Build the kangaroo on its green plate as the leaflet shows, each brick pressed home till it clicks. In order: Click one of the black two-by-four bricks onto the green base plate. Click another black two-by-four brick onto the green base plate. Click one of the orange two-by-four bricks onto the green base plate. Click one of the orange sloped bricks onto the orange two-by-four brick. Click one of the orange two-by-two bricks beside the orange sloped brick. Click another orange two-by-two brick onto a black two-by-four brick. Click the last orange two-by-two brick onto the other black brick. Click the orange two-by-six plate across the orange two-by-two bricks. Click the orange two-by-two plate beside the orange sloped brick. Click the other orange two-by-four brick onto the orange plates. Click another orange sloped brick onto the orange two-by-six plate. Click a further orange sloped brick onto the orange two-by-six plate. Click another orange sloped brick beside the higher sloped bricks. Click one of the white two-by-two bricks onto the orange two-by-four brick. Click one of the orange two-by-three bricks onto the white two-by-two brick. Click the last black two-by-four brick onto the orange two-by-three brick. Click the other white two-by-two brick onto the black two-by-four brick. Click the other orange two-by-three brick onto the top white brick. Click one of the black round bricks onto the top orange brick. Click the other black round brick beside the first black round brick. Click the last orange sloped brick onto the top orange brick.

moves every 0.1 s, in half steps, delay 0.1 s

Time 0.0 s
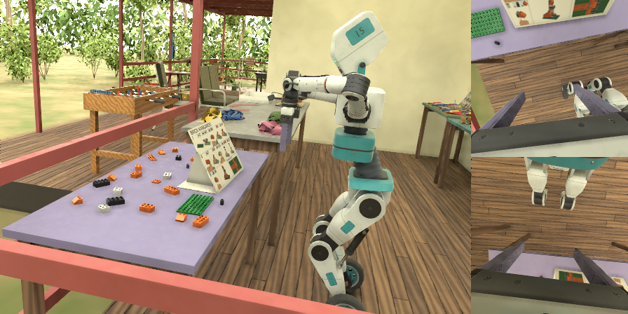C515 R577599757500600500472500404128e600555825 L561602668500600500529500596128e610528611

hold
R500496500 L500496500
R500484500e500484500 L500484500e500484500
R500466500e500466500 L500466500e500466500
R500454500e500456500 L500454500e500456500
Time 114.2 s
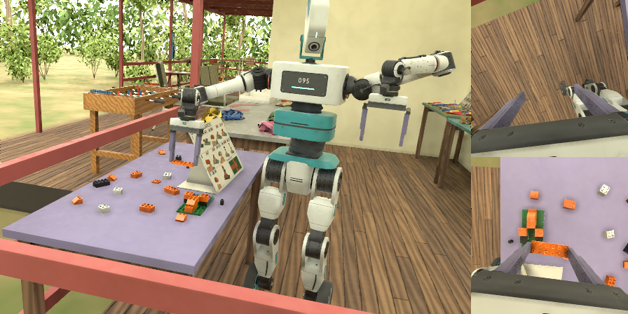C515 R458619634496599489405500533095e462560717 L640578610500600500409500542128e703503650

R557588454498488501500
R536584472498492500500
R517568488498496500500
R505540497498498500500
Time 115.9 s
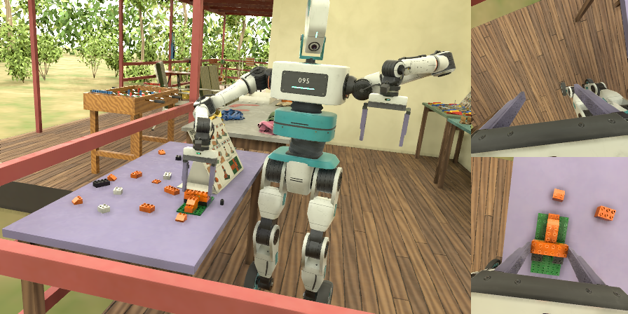C515 R472643623497599488403500523095e470570706 L640578610500600500409500542128e703503650

R500536502
R500538502
R500532502
R500522502
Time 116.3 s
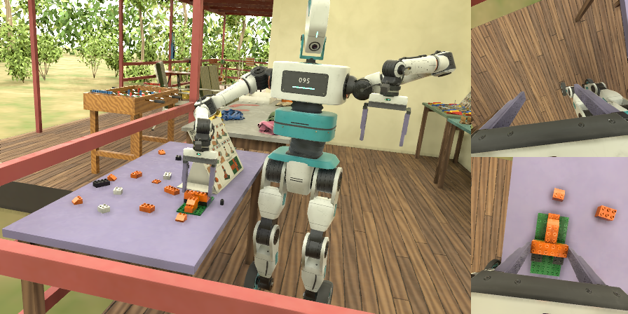C515 R472644623496599488403499523095e471571706 L641578610500600500409500542128e703503650

R500508502
R500502502
hold
hold
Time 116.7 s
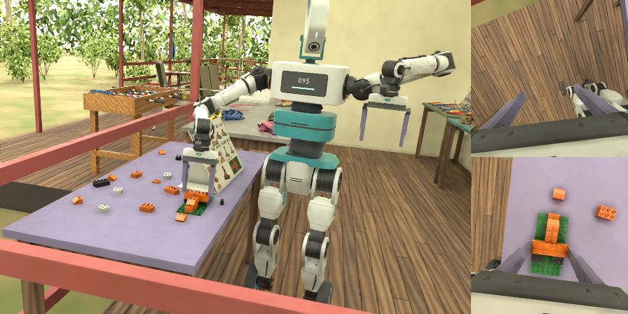C515 R472644623497599488403499523095e470571706 L640578610500600500409500542128e703503650

hold
R501502502502500500514
R501502502502500500509
hold
hold
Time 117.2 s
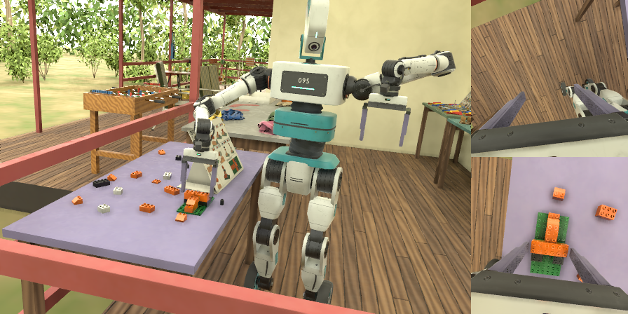C515 R472645624496599489403499524108e470571706 L640578610500600500409500542128e703503650

R499498498
R499484498
R498464500
R468458511500502498500
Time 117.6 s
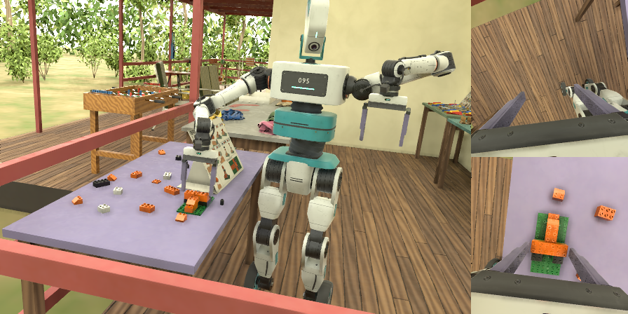C515 R472642623496599489403499523104e470570706 L640578610500600500409500542128e703503650

R424470524502502499460
R393484539504504499460
R385494548504504499460
R390498559504504499460
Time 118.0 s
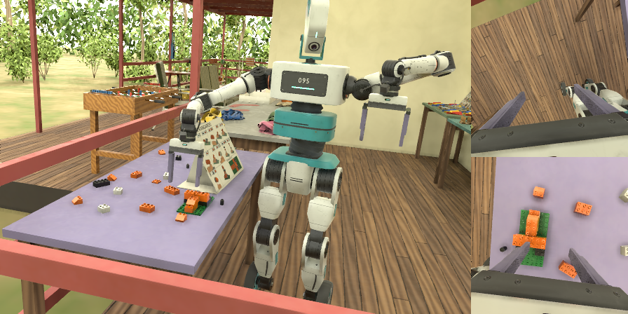C515 R451637631497600491403499526081e465565711 L640578610500600500409500542128e703503650

R397502573505506497472
R406506588507506498500
R420510600506506500500
R436512608504504499500
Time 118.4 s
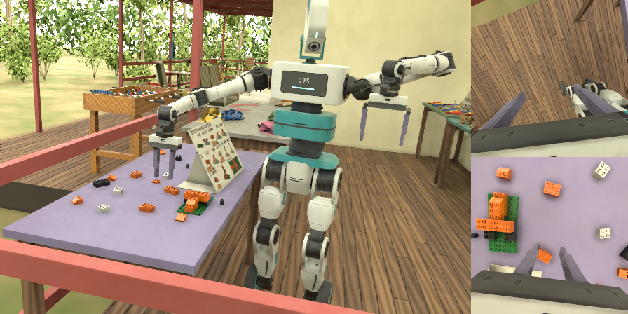C515 R431638650499600496405500530053e461561721 L640578610500600500409500542128e703503650

R449514615504504499500
R462516618504504499500
R473520615504504499500
R483524593504504499500
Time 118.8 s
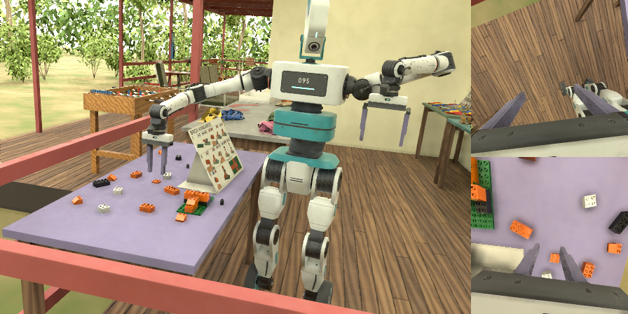C515 R423641672499600498405500532053e459559735 L640578610500600500409500542128e703503650

R492528558
R497524528
R498512510
hold
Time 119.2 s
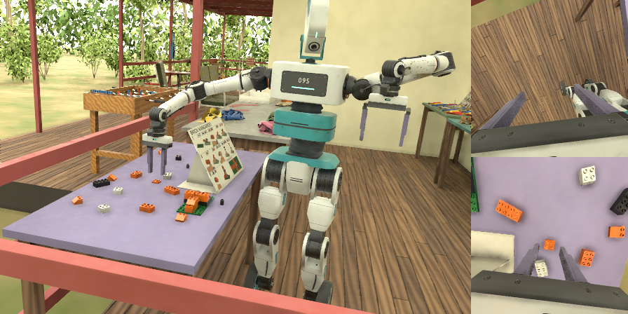C515 R421646683500600499406500533053e458556745 L640578610500600500409500542128e703503650

hold
R500504500
R500520500
R501538502
R502542500
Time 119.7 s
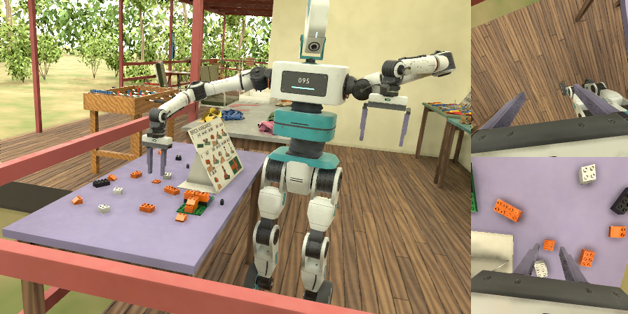C515 R421649683500600500406500534053e459558744 L640578610500600500409500542128e703503650

R500536500
R498524500500500500500
R500514500
R500506500
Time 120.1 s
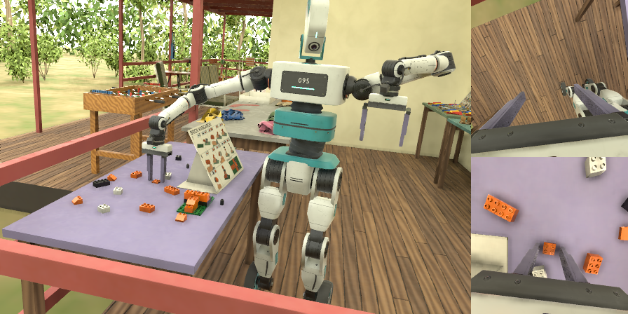C515 R421655683500600500406500534053e460561742 L640578610500600500409500542128e703503650

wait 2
R500500500500500500460
R500500500500500500460
R500500500500500500460
hold
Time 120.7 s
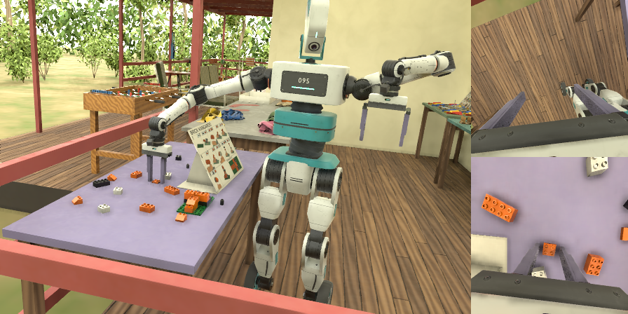C515 R421656683500600500406500534053e460561742 L640578610500600500409500542128e703503650

hold
R500498500500500500467
hold
hold
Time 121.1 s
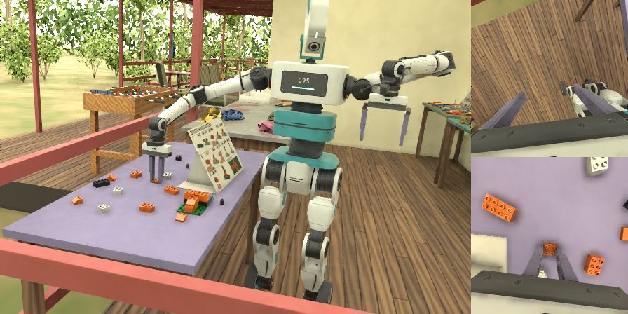C515 R421656683500600500406500534031e460561742 L640578610500600500409500542128e703503650

hold
R500478498
R502454490
R516448452
R534458412500498498500
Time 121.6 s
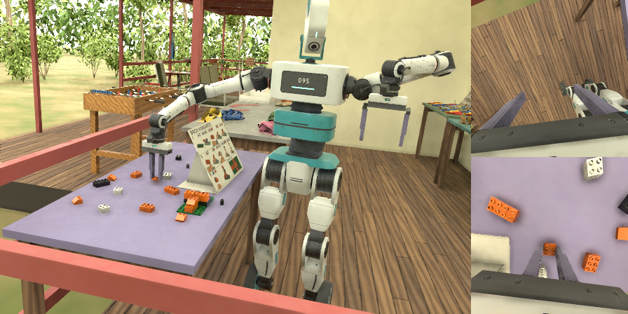C515 R421649681500600500406500534031e459559741 L640578610500600500409500542128e703503650

R546468388502496500500
R549472385500494500500
R557474386500494500500
R564476390500496500500
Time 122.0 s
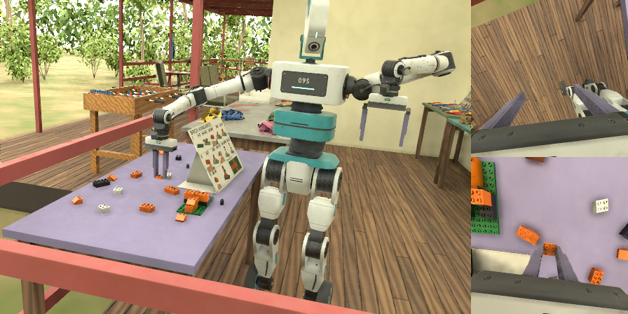C515 R431642658500600500405500531031e461563723 L640578610500600500409500542128e703503650

R572480392500496502500
R579482398500494502500
R586484404498494500500
R591488409498496500500
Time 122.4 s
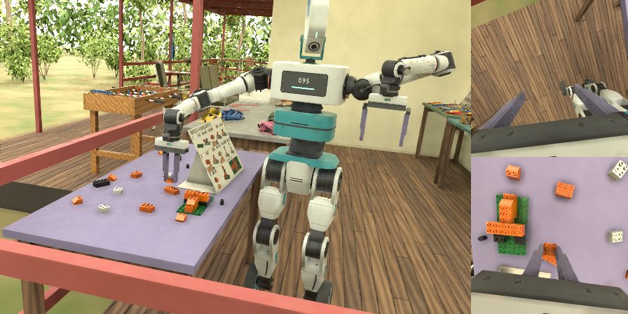C515 R445638637500600500404500528031e466563709 L640578610500600500409500542128e703503650

R591494416500496500500
R587502425500496500500
R564516448
R535526474
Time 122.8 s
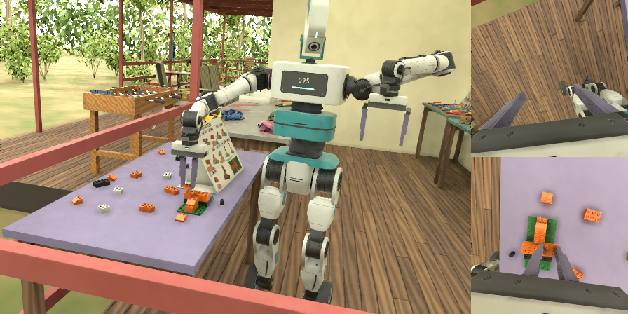C515 R467637617500600500403500524031e477564691 L640578610500600500409500542128e703503650

R513520491
hold
hold
hold
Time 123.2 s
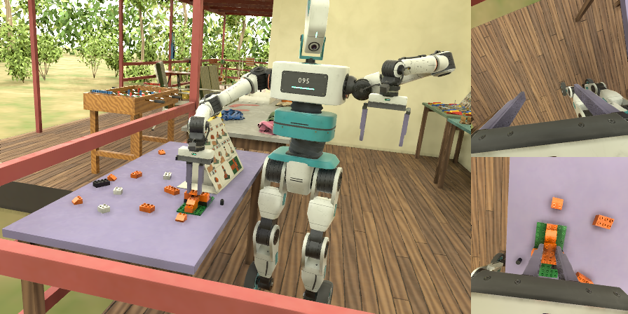C515 R470641615500600500403500524031e478565689 L640578610500600500409500542128e703503650

R501510502500498500500
R501518502
R501514502
R500506500
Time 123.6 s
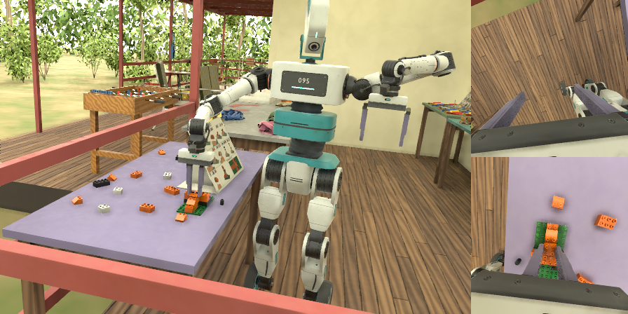C515 R470643616500600500403500523031e479566690 L640578610500600500409500542128e703503650

R500504500
R500506500
R500510500
R500512500
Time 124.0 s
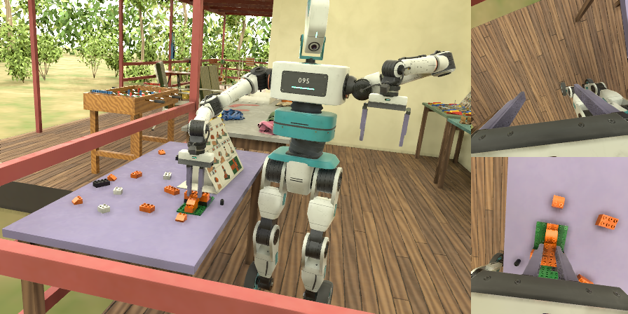C515 R470644616500600500403500524031e479566690 L640578610500600500409500542128e703503650

R500516500
R500518500
R500516500
R500512500
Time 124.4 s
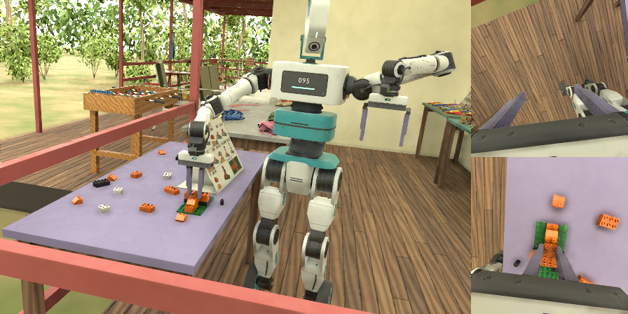C515 R470645616500600500403500524031e479567689 L640578610500600500409500542128e703503650

R500506500
R500502500
R500500500
hold
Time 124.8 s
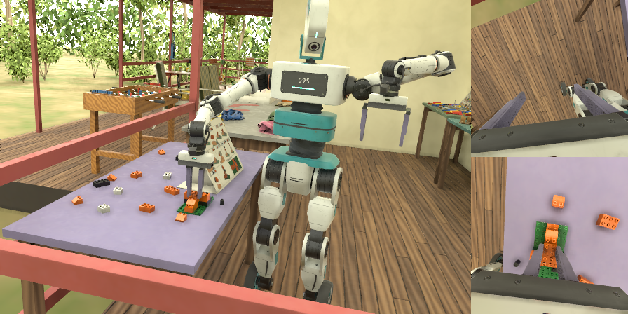C515 R470645616500600500403500524031e479567689 L640578610500600500409500542128e703503650

hold
R500500500500500500515
R500500500500500500509
hold
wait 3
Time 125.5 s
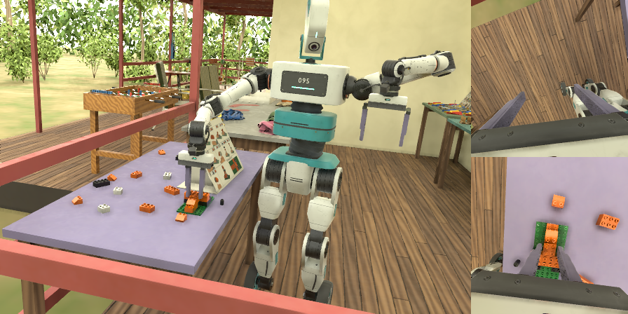C515 R470645616500600500403500524040e479567690 L640578610500600500409500542128e703503650

R500490500
R500472500
R490460516500504500500
R468464546500512500500
R449478574500522500540
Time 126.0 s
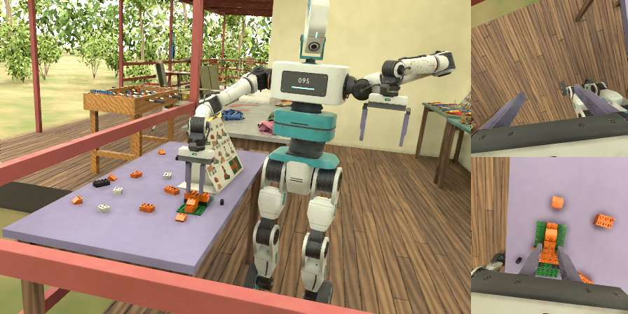C515 R469640617500600500403500525040e477565692 L640578610500600500409500542128e703503650

R437494587500530498540
R434506591500534498540
R434512591500536498529
R437518587502532500500
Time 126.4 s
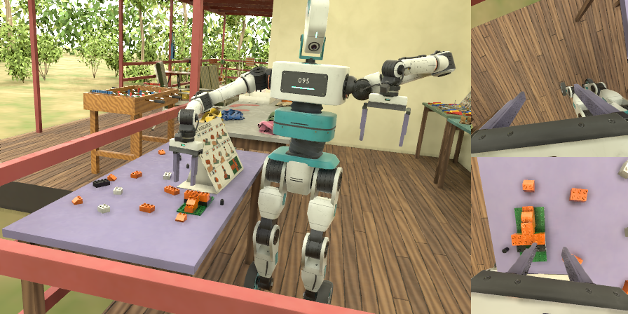C515 R456637634500600499410500544076e466565709 L640578610500600500409500542128e703503650

R442524583502528500500
R455530563500522500500
R472534538500514500500
R487526517
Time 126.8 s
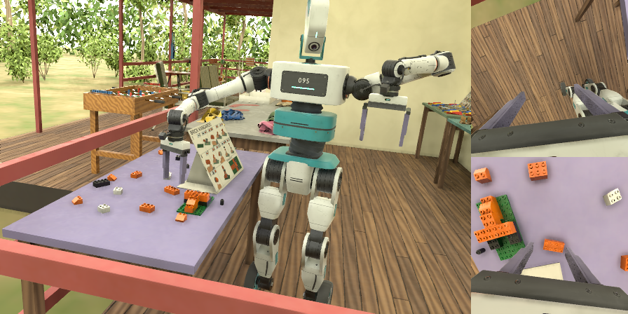C515 R444642652500600500422500562084e462564724 L640578610500600500409500542128e703503650

R497512505
hold
hold
hold
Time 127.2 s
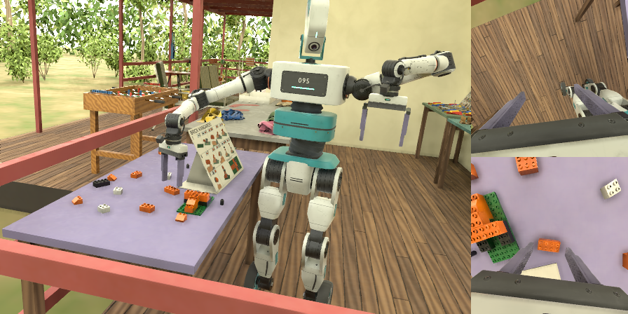C515 R443646654500600500423500564084e462565726 L640578610500600500409500542128e703503650

R500520498
R500538500
R501540502
R500528500
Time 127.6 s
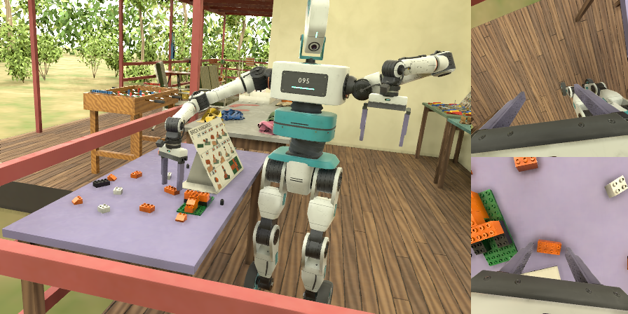C515 R443652654500600500423500564084e463567724 L640578610500600500409500542128e703503650

R500518500
R500510500
R500506500
hold
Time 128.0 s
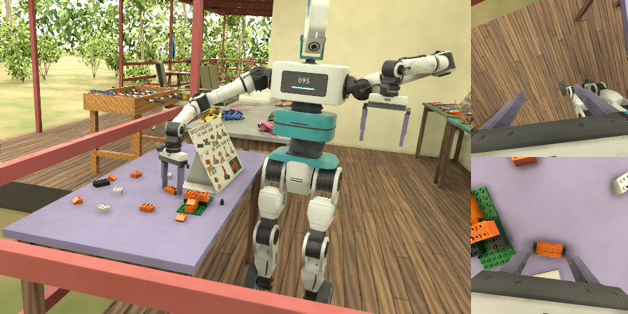C515 R443655654500600500423500564084e464568724 L640578610500600500409500542128e703503650

hold
R500500500500500500460
R498500500500500500460
R498500500500500500460
R500498500
R502498500500500500460
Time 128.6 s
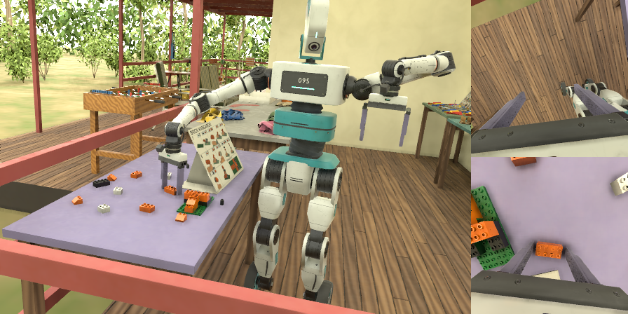C515 R443655654500600500423500564073e464568724 L640578610500600500409500542128e703503650

R500500500500500500490
R500500500500500500490
R500500500500500500490
hold
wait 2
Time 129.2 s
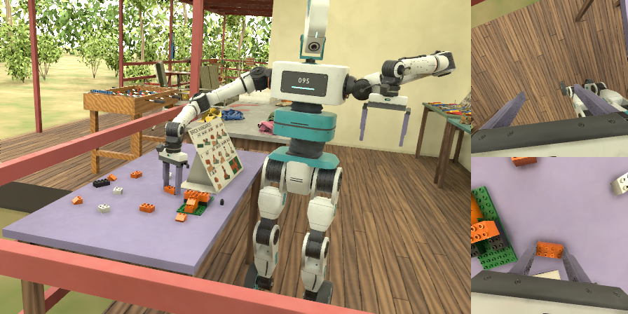C515 R443655654500600500423500564063e464568724 L640578610500600500409500542128e703503650

hold
R500478500
R501454494500506500500
R508436467500526500500
R517430438500550498500
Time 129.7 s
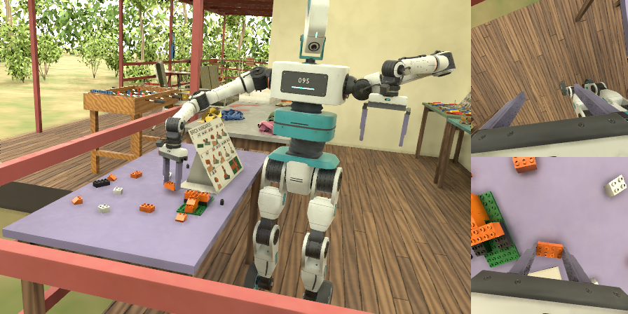C515 R443648653499600500426500568063e463567725 L640578610500600500409500542128e703503650

R530440419500566498500
R542456414500574500500
R559472420501576502500
R573480430500576502500
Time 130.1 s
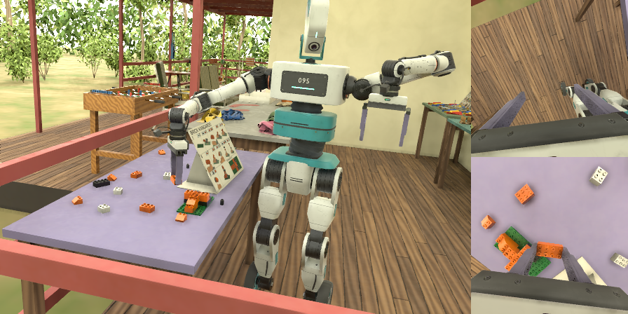C515 R451636635500600500468500595063e466565711 L640578610500600500409500542128e703503650

R588492444500572502500e534522455
R591504459500562500500
R566522475500542500500
R533530490498522500500
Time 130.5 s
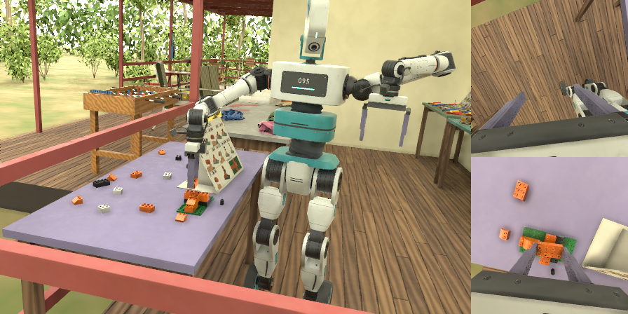C515 R470637624499600500519500598063e474570699 L640578610500600500409500542128e703503650

R513522497499510498500
hold
hold
R500500500
hold
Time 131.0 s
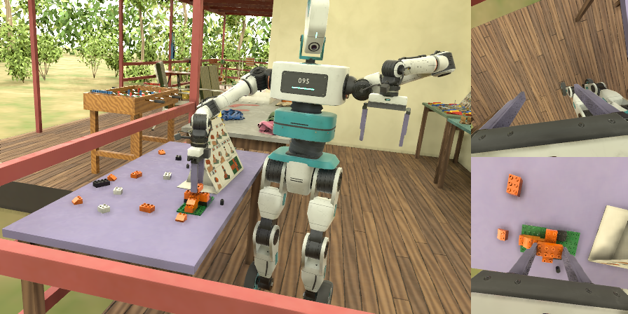C515 R472639623500600500524500597063e475571699 L640578610500600500409500542128e703503650

R500504500
R500506500502500500500
R502506500
R500504500
R500506500
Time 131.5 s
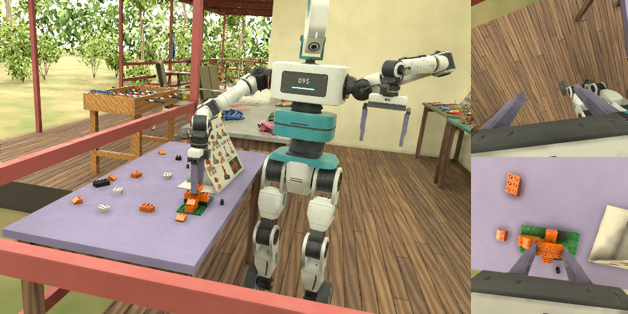C515 R472640623500600501524499597063e475572698 L640578610500600500409500542128e703503650

R500506500
R500510500
R500516500
R500520500
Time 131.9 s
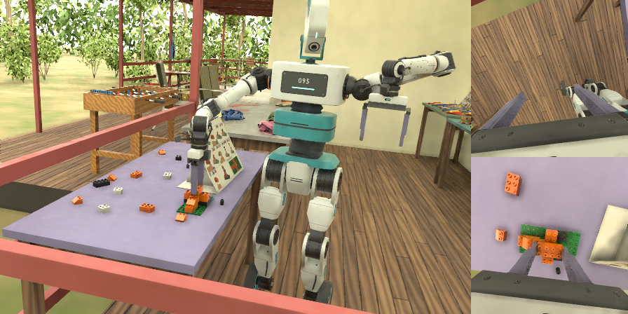C515 R472641623500600500524500597063e476572698 L640578610500600500409500542128e703503650

R500524500
R500524500
R500518500
R500510500
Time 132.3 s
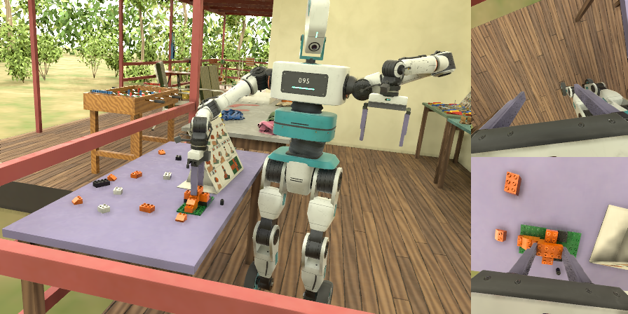C515 R472642623500600500524500597063e476572698 L640578610500600500409500542128e703503650

R500502500
R500500500
hold
hold
R500500500500500502514
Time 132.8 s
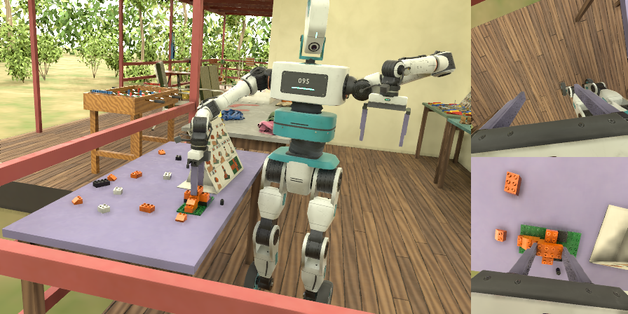C515 R472642623500600500524500597063e476572698 L640578610500600500409500542128e703503650

R500500500500500502510
hold
hold
hold
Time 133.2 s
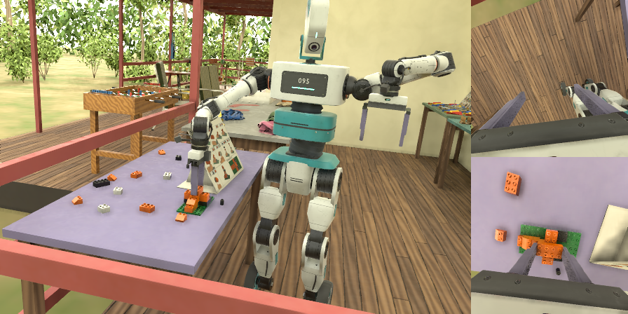C515 R472642623499600500524500597066e476572698 L640578610500600500409500542128e703503650

R500500500
R500498500
R500484500
R500464500
R500450500
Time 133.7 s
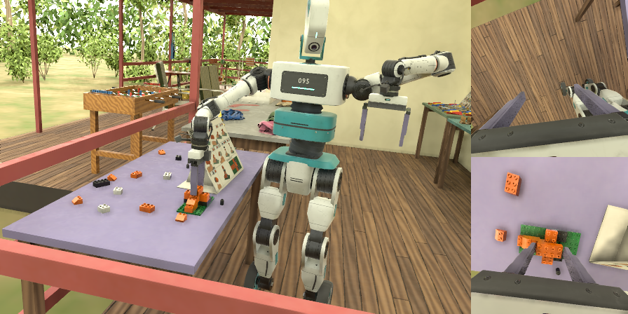C515 R472640623499600500524500597073e475571698 L640578610500600500409500542128e703503650

R500446500
R500466500
R500488500
hold
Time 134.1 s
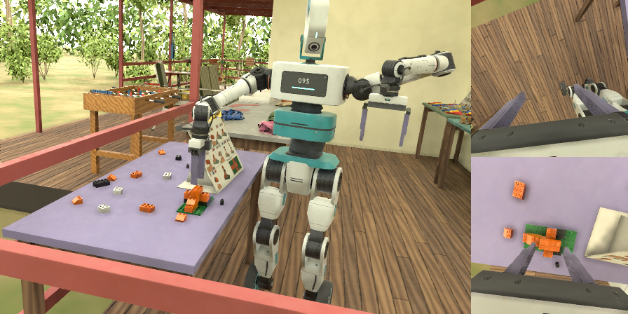C515 R472631623499600500524500597073e473568698 L640578610500600500409500542128e703503650

hold
hold
Re492484498
Re484468500
Re480458499
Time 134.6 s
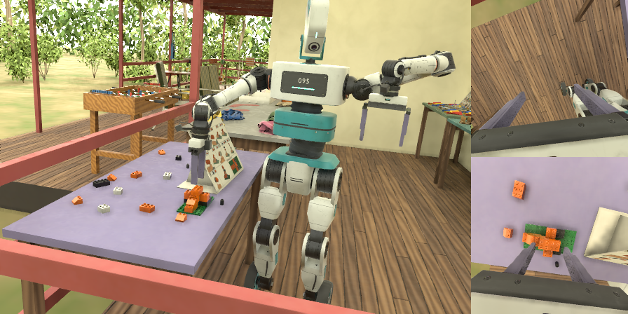C515 R472631623499600500524500597073e472565698 L640578610500600500409500542128e703503650

Re482460500
Re484458498
R500500500500500498500e488460499
Re491460496
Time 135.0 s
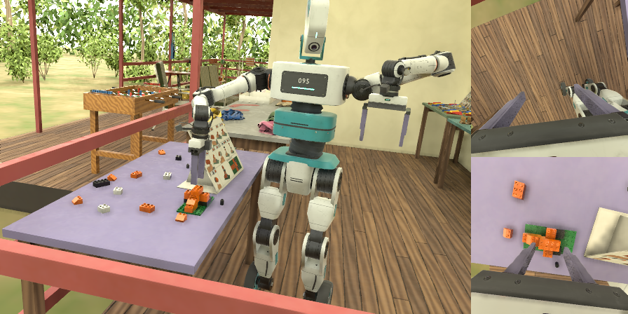C515 R472631623499600500524500597073e468556698 L640578610500600500409500542128e703503650

Re492456492
Re493456494
Re496460493
Re498460491
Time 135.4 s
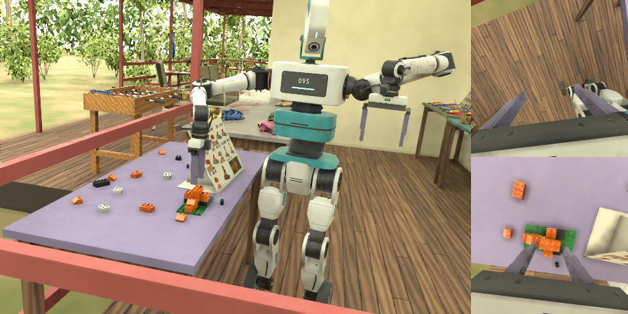C515 R472631623499600500524500597073e467547696 L640578610500600500409500542128e703503650

R502500500e500458490
Re503460488
Re504464491
hold
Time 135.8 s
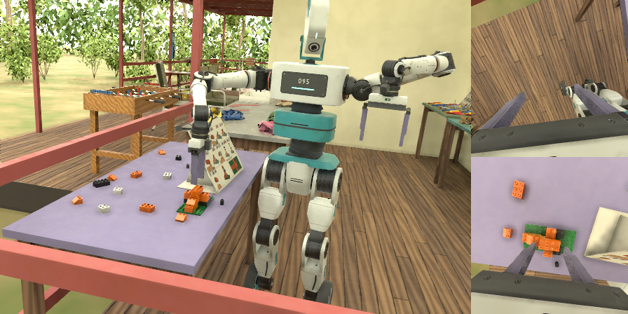C515 R472631623499600500524500597073e467538694 L640578610500600500409500542128e703504650

hold
hold
hold
R478500513500502500480
